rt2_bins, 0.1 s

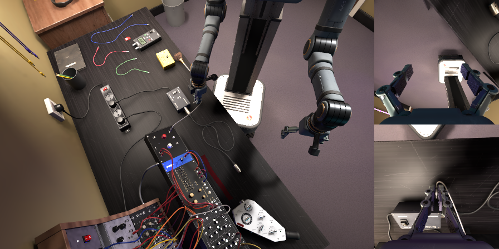R 367 -224 21, 4 -5 -100, 74 67 0, 6. L 532 217 154, 0 0 -100, 0 -100 0, 106. Camera 871 -81 920, -37 -16 -92, -25 97 -7

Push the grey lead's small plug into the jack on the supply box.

0 128 129 135 130 125 126 254 128 128 128 128 128 128 0
